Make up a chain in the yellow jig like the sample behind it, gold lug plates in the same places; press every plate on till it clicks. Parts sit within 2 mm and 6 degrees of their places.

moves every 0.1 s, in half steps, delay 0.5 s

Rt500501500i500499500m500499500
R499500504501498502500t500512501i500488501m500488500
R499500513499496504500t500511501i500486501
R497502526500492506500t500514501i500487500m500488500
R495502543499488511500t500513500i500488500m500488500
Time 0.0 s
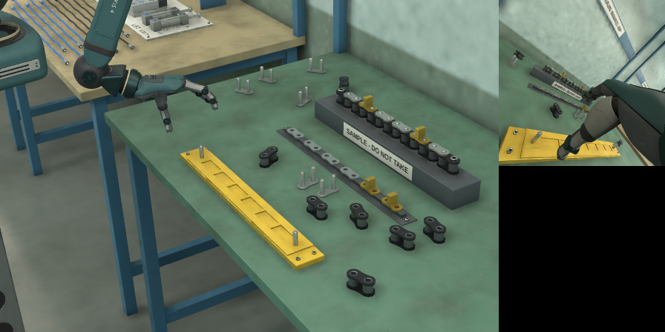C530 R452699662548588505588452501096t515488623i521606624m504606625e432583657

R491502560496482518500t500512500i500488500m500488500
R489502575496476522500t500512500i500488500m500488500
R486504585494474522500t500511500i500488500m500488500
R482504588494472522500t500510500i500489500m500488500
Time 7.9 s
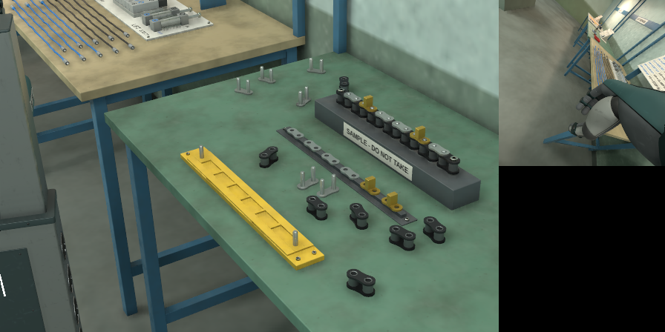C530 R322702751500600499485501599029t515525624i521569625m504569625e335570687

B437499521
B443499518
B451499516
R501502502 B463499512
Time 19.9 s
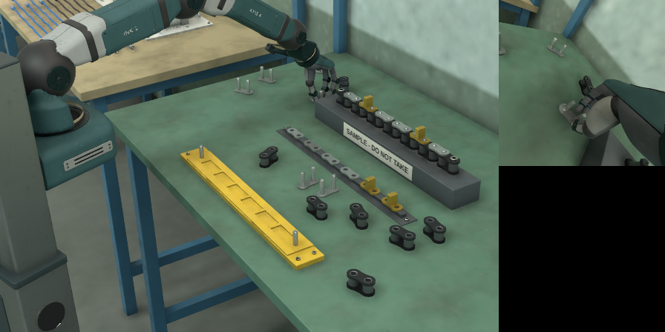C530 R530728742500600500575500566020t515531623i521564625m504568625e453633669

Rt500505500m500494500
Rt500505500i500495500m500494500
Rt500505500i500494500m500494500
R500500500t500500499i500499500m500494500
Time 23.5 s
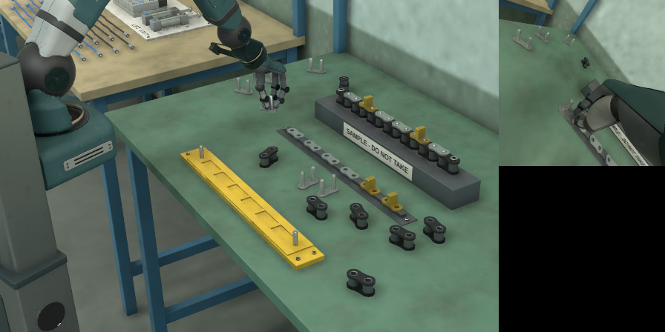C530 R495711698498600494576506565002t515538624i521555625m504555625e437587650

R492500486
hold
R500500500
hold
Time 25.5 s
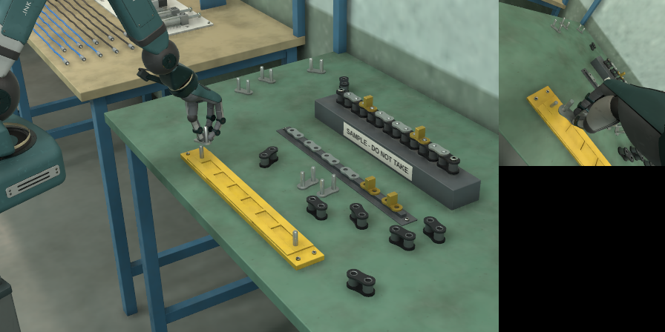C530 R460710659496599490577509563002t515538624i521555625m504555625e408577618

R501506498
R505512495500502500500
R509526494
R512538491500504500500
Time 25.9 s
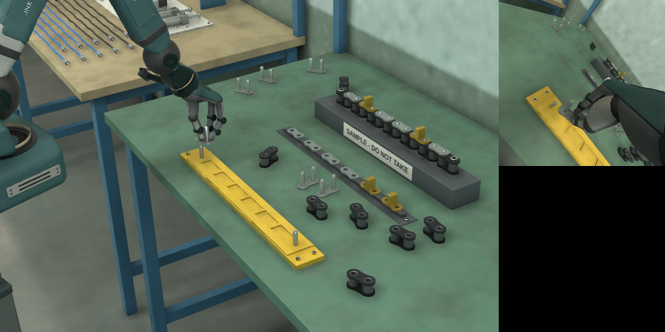C530 R460709659496599490577509563002t515538624i521555625m504555625e408577619

R511538489500504500500
R509530489500504500500
R504522493
R501514498
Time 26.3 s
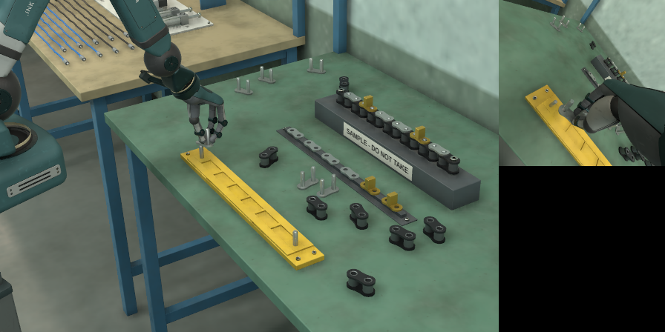C530 R461711658496599490578509562002t515538624i521555625m504555625e409578619

R500508500
R500504500
R500504500
hold
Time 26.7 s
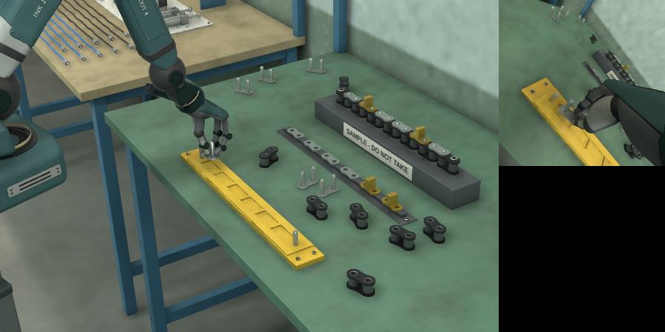C530 R463719656495599490579510560002t515538624i521555625m504555625e415583622

hold
hold
hold
R500502500502502499500
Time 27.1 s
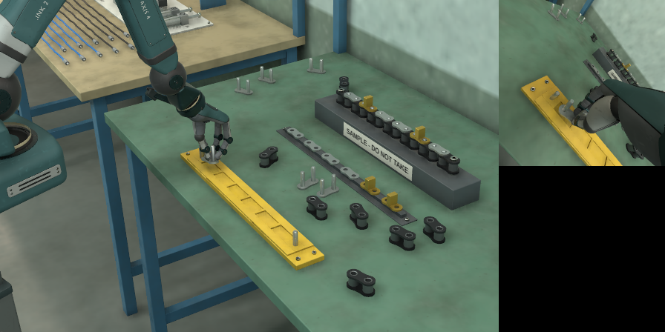C530 R463721656496599490579509561002t515538624i521555625m504555625e416584622

R500504500502506501500
R499508498505512505500
R501512496507518504500
R501512496509516504500
R499510498507514502500
R500508500
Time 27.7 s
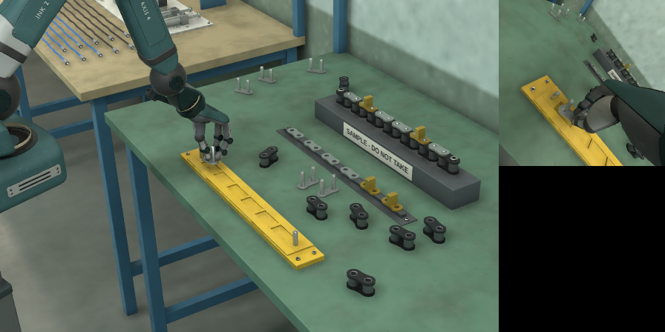C530 R463721656496599491579509560002t515538624i521555625m504555625e417584622

R500508500
R503504503500500500500
R504502507
R502502506501500498500
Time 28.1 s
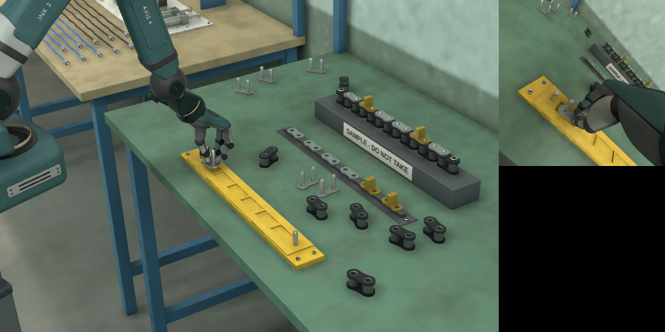C530 R463723656492600496585509552002t515538624i521555625m504555625e418585623

R497504505503498495500
R497504503503498495500
R499504502503498495500
R501504502505500495500
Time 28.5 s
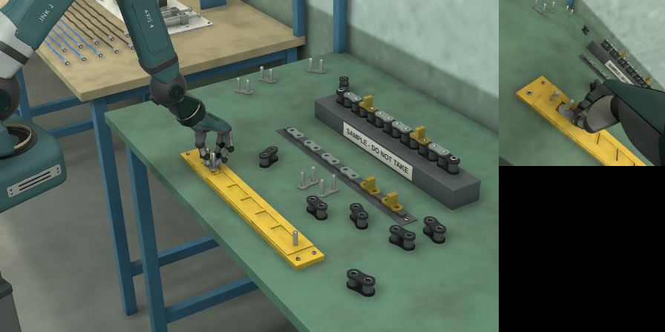C530 R463725656491600498586508550002t515538624i521555625m504555625e419587624

R501504502504500493500
R498506499506498490500t501506499i500498500m500497499
R497506497507498488500t501505499i500499500m500498499
R497502497506500490500t500502500m500499500
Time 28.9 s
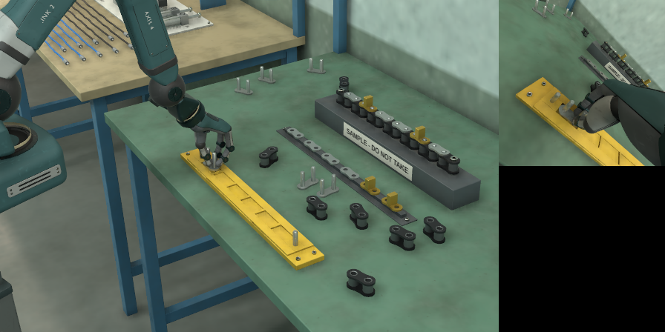C530 R463725657494600500586506551002t514538624i521554625m504555625e420588624

Rt500499500i500501500m500501500
R500498500t500497500i500504500m500504500
Rt500495500i500506500m500506500
R500498500t500491500i500511500m500510500
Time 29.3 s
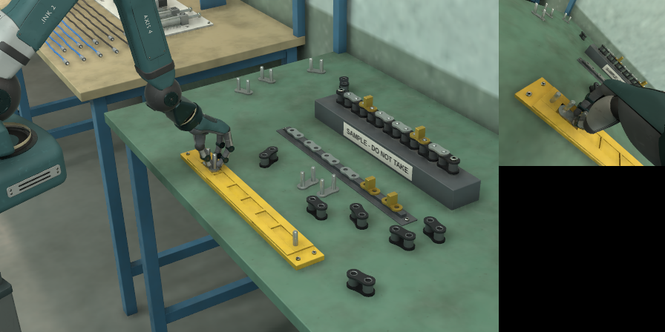C530 R463726657499600503586500551002t514537624i521553625m504555625e421589625

Rt501494500m500507500
Ri500505500
hold
R500498500
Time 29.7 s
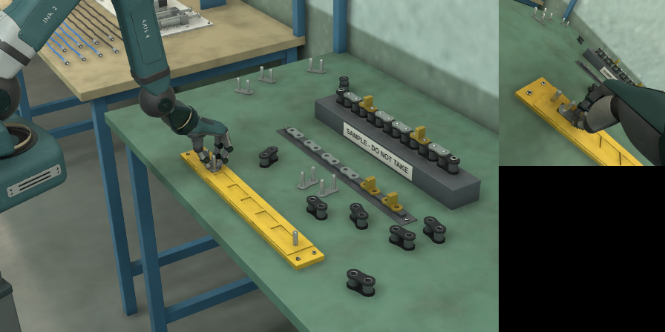C530 R463726657503600505586495551007t514535625i521556625m504558625e421589625

R500490500m501500500
R500478500t500499500i500501500m501501500
R501460502
R500448508t500499500
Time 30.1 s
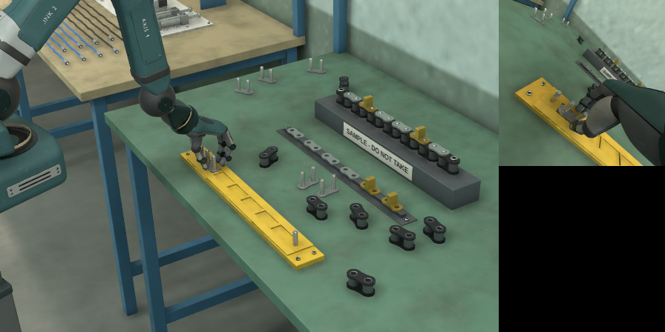C530 R463726657503600505586495551022t515529625i521565625m503566625e421589625

R503450528502498501500
R510464553505498505500
R518482580508500506500
R520494598510500508500
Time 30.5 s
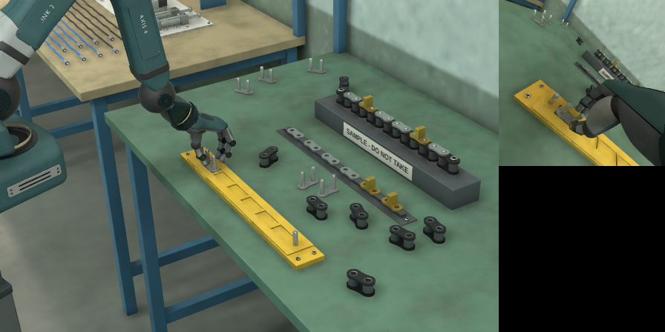C530 R463723657503600505586495551023t515528625i521565625m504566625e420587624

R519502607511500509500
R520504611511502509500
R520504613512502507500
R520504611512504507500
